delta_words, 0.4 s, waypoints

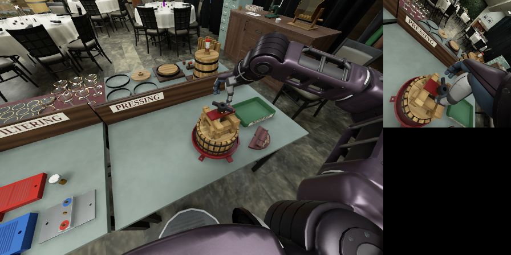R 110 297 373, 0 100 0, -42 0 91, 55, tips 13 6 105, 20 74 105, 5 73 105, -8 34 55, -17 33 50. Base. Head -14 52. Camera 1448, 0 78 62, 100 0 0

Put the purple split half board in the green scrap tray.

R left 1 up 1 near 2 open 1t500499500i500500500m500500500r500499500l499500499 B505491498
